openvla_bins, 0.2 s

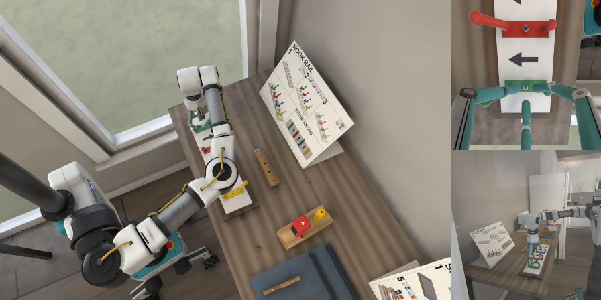R -100 -117 1289, 8 42 90, -99 -9 13, 24, tips 0 -18 200, 16 9 199, -16 9 199. Base. Camera 1176, -9 -42 -90

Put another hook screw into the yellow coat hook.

127 124 117 128 128 128 33 128 129 128 127 127 128 129 127 128 128 128 128
